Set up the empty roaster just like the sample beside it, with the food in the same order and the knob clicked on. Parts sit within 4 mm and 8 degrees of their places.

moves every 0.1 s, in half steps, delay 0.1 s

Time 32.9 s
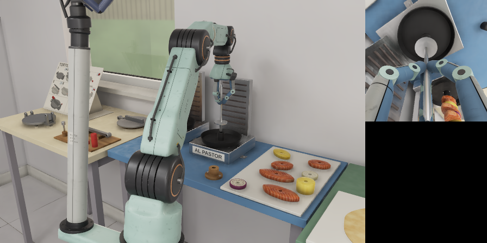C519 R535589578500600500401500514002t500491645i509504646m492504645e502526498

R500512500
hold
R500502500
hold
hold
R501516497
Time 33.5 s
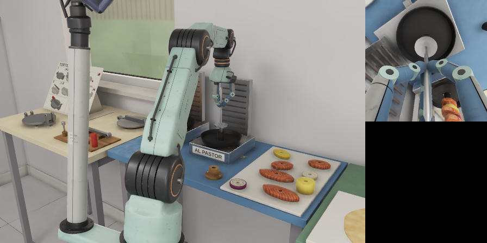C519 R535591578500600500401500514002t500491645i509505646m492504645e502526498

R502534496t500510495i486493492m515492491
R501534497t500504498i495497497m505497497
R500522500t500499500i501500500m499500500
R500512500t500497500i503502500m497501500
Rt500495500i504502500m496502500
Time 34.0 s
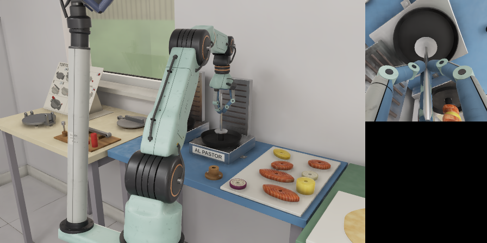C519 R535598578500600500401500514006t500490646i510505646m491505646e503526498

Rt500491500i507505500m492505500
hold
Rt500495501i504503501m495503501
hold
hold
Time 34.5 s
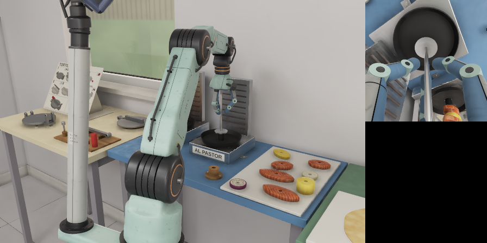C519 R535598578500600500401500514023t500480646i517510646m483510646e503527498

hold
R500480500t500493500i506503500m494504500
R499454498t500481500i516509500m484510500
R499424498t500478500i520511500m481511500
R502406499
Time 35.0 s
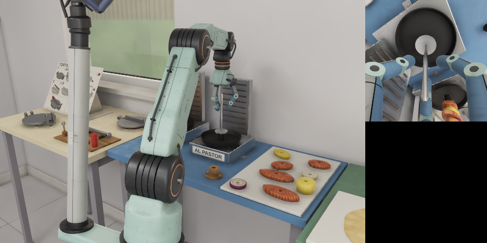C519 R535591577500600500401500514046t500468647i526515647m474515647e502526497

R514408489500502500500
R531428474
R551478457
R565530446498502501500
R572554442
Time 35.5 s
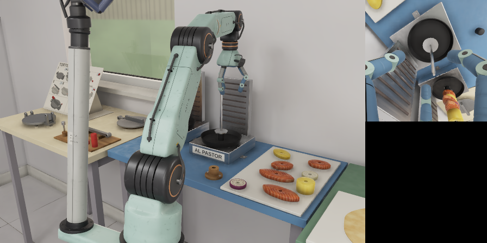C519 R543576571500600500401500515071t500457647i538521647m463521647e504525495

R574556440
R572554442
R571556440501502497500
R569556441
R572556442500502500500
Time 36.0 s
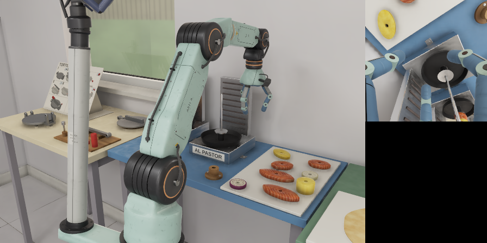C519 R562591555500600500401500516071t500457647i538522647m463521647e509522487

R572556442
R572560442499502498500
R565566446
R559574452
R551582457499502498500
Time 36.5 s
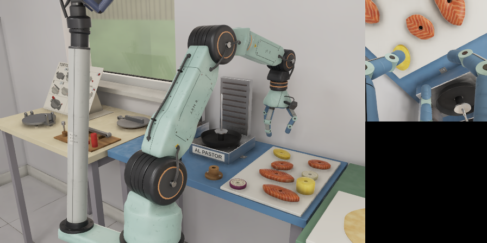C519 R581608539499600500402499517071t500457647i538522647m463521647e517524484

R543582464
R531566474
R521548480
R511524491
hold
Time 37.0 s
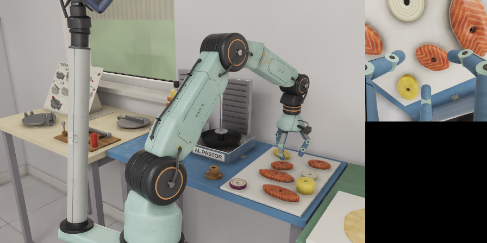C519 R590625532500600500402500518071t500457647i538522647m463521647e525529485

hold
R500498500
R500502500
R500512500
R500526500
R501536502500498500500
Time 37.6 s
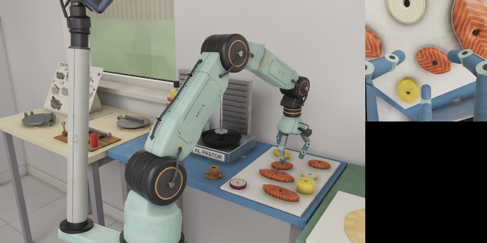C519 R590627532500600500402500518071t500457647i538522647m463521647e526529485

R501540502t500505500i494497500m505497500
R500534500i491495500
R500524500t500505500i495498500
R500512500t500506500i495497500m505497500
R500506500t500502499i498499499m502499499
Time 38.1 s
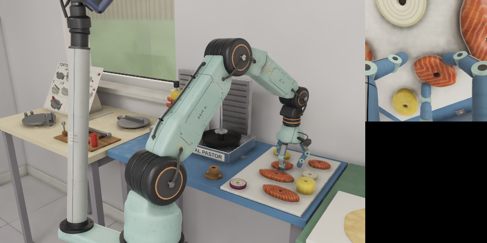C519 R590636532500600500401500517060t500462647i532518647m467519647e528532487

Rt500504498i494497498m506497498
Rt500506498i490494497m509495497
Rt500507498i488494496m511494497
Rt500505499i489495497
hold
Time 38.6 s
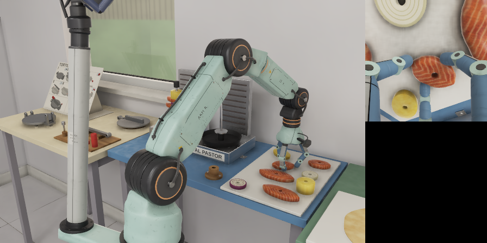C519 R590636532500600500401500517049t500469645i529514646m469515646e528533487

R498496501
R498478501
R491458505500504500500
R475440520500510500500
R458428535500514500500
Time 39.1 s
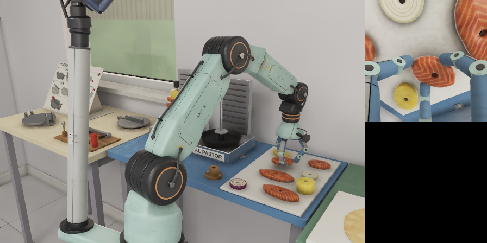C519 R589630533500600500402500519048t500470645i529514646m470515646e527531487

R449424543500514500500
R447422544501514502500
R447422544501514502500
R447424544501514502500
R446426545498514501500
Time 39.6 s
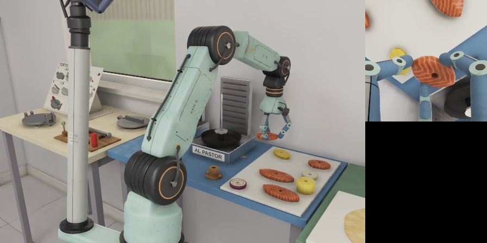C519 R575610544500600500405500532048t500470645i529514646m470515646e517524485

R447426544498516501500
R447424544501516502500
R447424544501514502500
R447426544501514502500
R447424547501514502500
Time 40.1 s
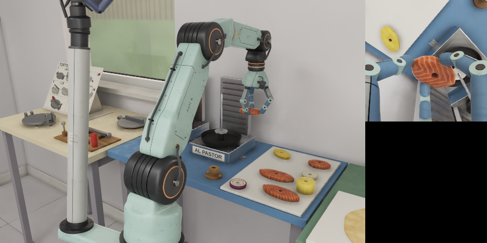C519 R561589556500600500411500545048t500470645i529514646m470515646e509521486

R446426545498514501500
R444436546498514501500
R438460552501516502500
R435484554501516502500
R446502545500512500500
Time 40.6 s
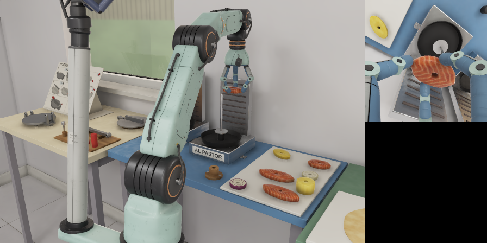C519 R545573569500600500418500558048t500470645i529514646m470515646e506524492

R464508529500506500500
R482506513i491497498
R496502505501500502500
hold
R502500499
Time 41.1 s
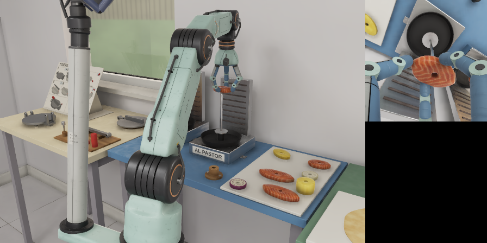C519 R538575575500600500421500561048t500470645i529514646m470515646e504526497

R499500498500502500500
R497504499500506500500
R496510500500508500500
R497518502
R498526501
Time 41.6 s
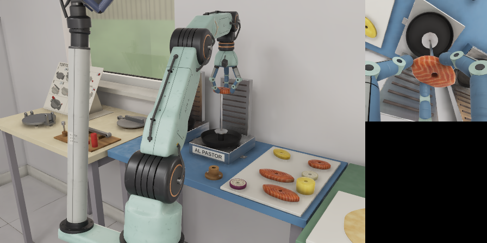C519 R538576575500600500423500564048t500470645i529514646m470515646e503526496

R500532500501500502500
R502536499506500506500
R502538499513500513500
R502538496518500522500
R504538495523500526500
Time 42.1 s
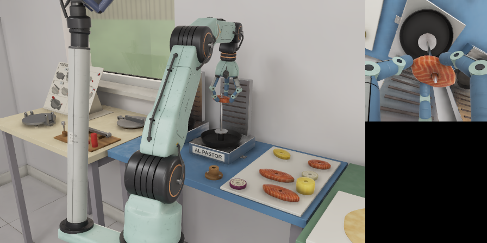C519 R538586575493600506424491564048t500470645i529514646m470515646e504524494

R505542497524500528500
R503544498523500526500
R502552499519500523500
R500566500511500514500
R500578500
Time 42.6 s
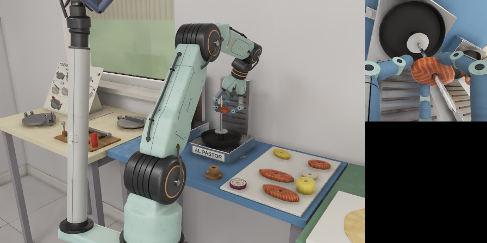C519 R538599575470592525430461559048t500470645i529513646m469515646e509523489

R500584500
R498578501t500501500i494499499m507497499
R498562501499500498500i498500500m502499500
R498542501t500499500i501501500m499501500
R498522501t500497500i503502500m498502500
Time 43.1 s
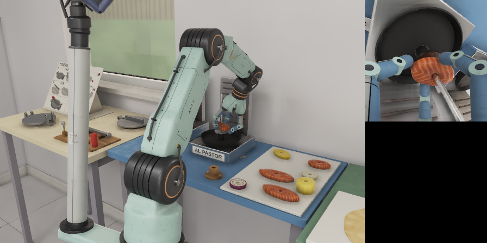C519 R538616575470592525430461559049t500470645i529513646m468515646e511526492

Rt500494500i505504500m496503500
R500500500t500491501i507507500m494505500
Rt500492501i505506500m496504500
Rt500495501m499503500
Rt500497501
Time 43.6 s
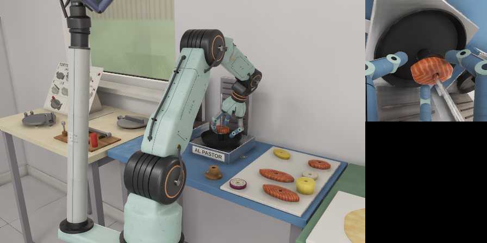C519 R537618575470592525429461559067t500460646i536520646m463520646e511527493

R502496499t500497501i501501501m499502501
R507478493m499501500
R518466484499500498500i501501500
R546474464497498495500
R569492448494496490500
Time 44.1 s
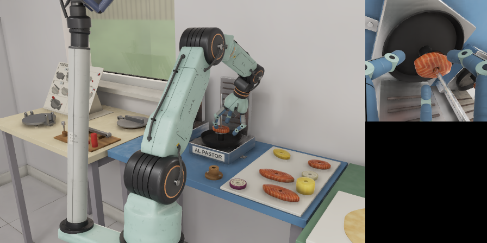C519 R541613572471592525429462559071t500457647i538521647m462522646e511525491

R581506441493494488500
R586514438494494490500
R587518435494494490500
R583518437491496489500
R585518436491496489500
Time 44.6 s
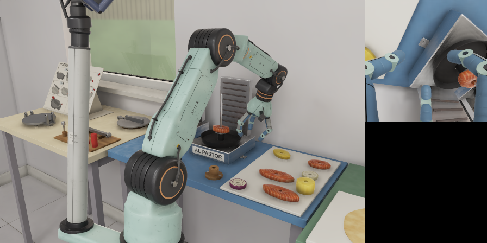C519 R563615555479596518423472557071t500457647i538522646m462522646e517526488

R586518438493494488500
R585518440493494488500
R588516444493494488500
R591518449491494489500
R595516456491494489500
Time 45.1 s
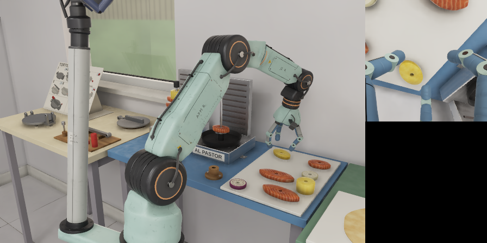C519 R587620539487599511418484554071t500457647i538522646m462522646e526530485

R600518464493494488500
R602516475493494488500
R603516484493496488500
R597516490493496488500
R575512496495496491500
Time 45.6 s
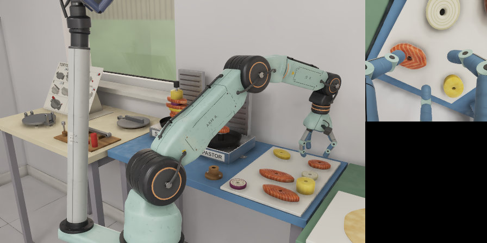C519 R614624531496600503414495551071t500457647i538522646m462522646e541544487

R551508499496498493500
R524504501
hold
R500500500
R500500500
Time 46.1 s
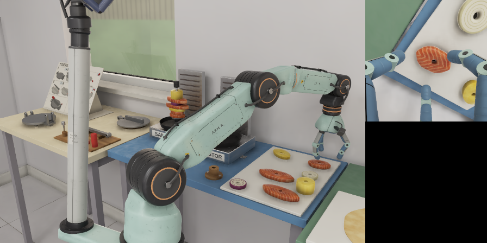C519 R624626531500600500413500550071t500457647i538522646m462522646e549556488

R500504500
R501514502500498500500
R501528502
R501538502500498500500
R500538500t500505500i494497500m506497500
